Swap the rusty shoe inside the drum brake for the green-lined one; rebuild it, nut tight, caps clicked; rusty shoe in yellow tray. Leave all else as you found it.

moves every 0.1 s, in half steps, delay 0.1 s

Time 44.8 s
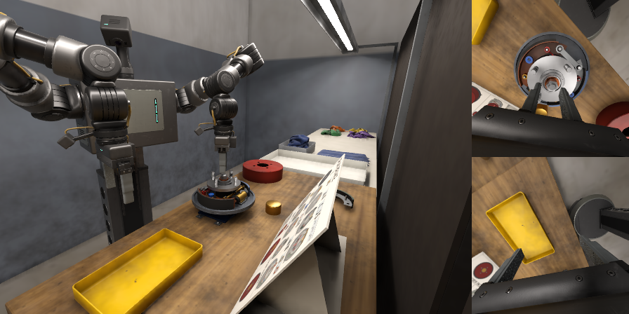C516 R428561378500600500428500570110e373471358 L489566441500600500505500600036e511467491

L501504502500524500500
L500506504502532499500
L500506504502536499500
L502506503500538500500
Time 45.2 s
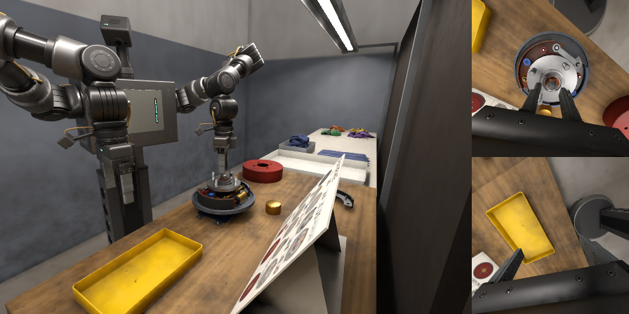C516 R428561379500600500428500570110e373471358 L489567442500600500522500598036e510467491

L502508503500538500500
L502514503500536500500
L501518502500532500500
L501524502500520500500
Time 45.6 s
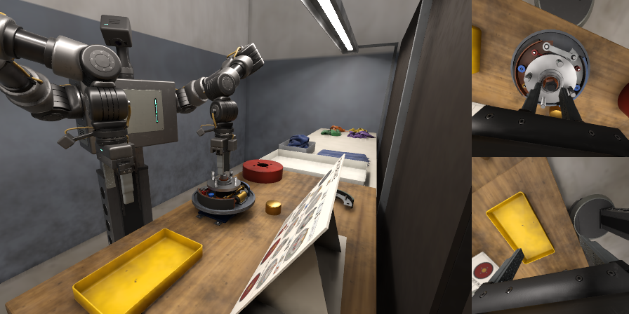C516 R428561379500600500428500570110e373471358 L489570442500600500548500588036e511468490

L498526501
L498518501
hold
hold
